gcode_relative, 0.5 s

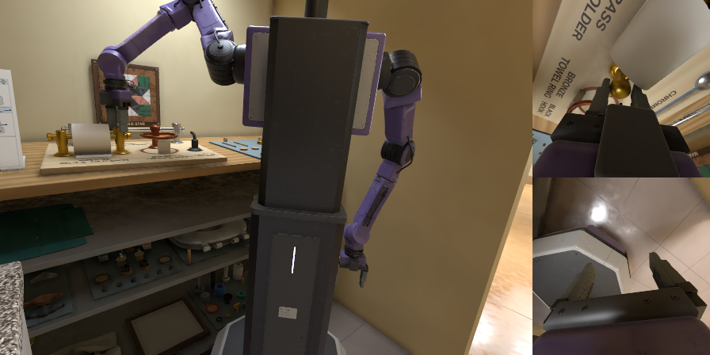R 199 -242 420, 0 0 -100, 0 -100 0, 94. L 121 616 959, 0 0 -100, 34 94 0, 40. Base. Camera -774 35 1082, 96 7 -27, 10 -99 7

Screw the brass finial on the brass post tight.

T2 G91 G1 X-0.7 Y0.5 Z0.1 A0.0 B0.1 C-46.8 S0.0
